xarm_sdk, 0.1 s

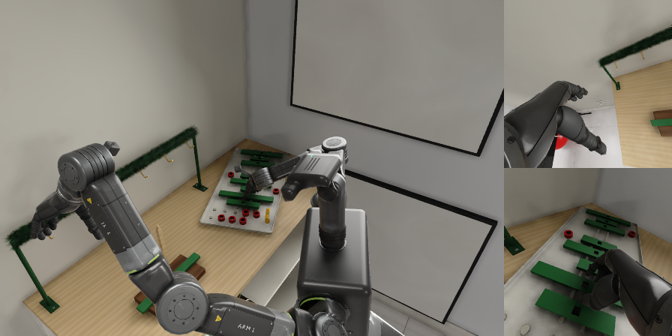R 390 -516 38, 42 0 -91, -1 -100 0, 20, tips 15 22 124, 15 72 126, 7 44 74, -10 40 66, -21 39 59. L 594 201 479, 0 0 -100, -100 0 0, 96, tips 15 12 123, 21 -106 124, 4 -106 125, -13 -107 122, -28 -104 102. Base. Camera 90 654 1031, 18 -79 -58, -98 -21 -2
right.set_servo_cartesian([389.9, -516.3, 38.3, -179.8, -25.0, -0.5])
right.set_gripper_position(180)
right.move_thumb(15.2, 22.4, 124.2)
right.move_index(15.2, 71.8, 125.8)
right.move_middle(6.6, 43.6, 74.1)
right.move_ring(-10.0, 40.1, 65.8)
right.move_little(-21.1, 38.7, 59.2)
left.set_servo_cartesian([594.1, 201.3, 478.7, 179.8, 0.2, -89.9])
left.set_gripper_position(850)
left.move_thumb(15.0, 12.0, 123.1)
left.move_index(21.1, -105.6, 124.2)
left.move_middle(4.0, -106.2, 125.3)
left.move_ring(-12.5, -106.9, 121.5)
left.move_little(-28.1, -104.4, 102.2)
base.move(0.0, 0.0, 0.0)

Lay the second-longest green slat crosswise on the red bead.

right.set_servo_cartesian([390.5, -516.2, 25.8, -179.8, -25.0, -0.6])
right.set_gripper_position(177)
right.move_thumb(15.5, 22.9, 124.3)
right.move_index(15.3, 71.4, 125.3)
right.move_middle(6.6, 43.8, 74.2)
right.move_ring(-10.0, 40.2, 65.7)
right.move_little(-20.8, 38.8, 59.2)
left.set_servo_cartesian([594.1, 201.6, 478.8, 179.8, 0.1, -89.9])
base.move(-0.1, 0.0, 0.0)
